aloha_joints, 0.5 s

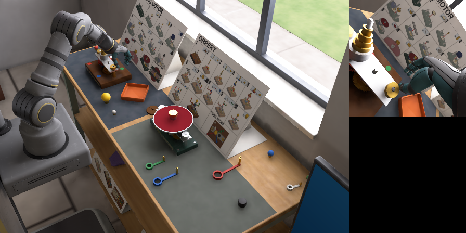R joints -24 41 24 93 -71 35 86, 491 331 87, 0 0 -100, 99 15 0, 31, tips 13 20 104, 20 65 106, 6 64 105. Torso joints 529. Base. Camera -42 -1007 1043, 38 64 -66, 86 -52 0
[-0.416, 0.716, 0.425, 1.619, -1.245, 0.606, 1.505, 0.39, 0.013, 0.020, 0.104, 0.020, 0.065, 0.106, 0.006, 0.064, 0.105, 0.529, 0.000, 0.000, 0.000]

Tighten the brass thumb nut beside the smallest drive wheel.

[-0.473, 0.664, 0.418, 1.707, -1.273, 0.619, 1.609, 0.51, 0.013, 0.010, 0.105, 0.020, 0.065, 0.106, 0.005, 0.063, 0.105, 0.529, 0.000, 0.000, 0.000]
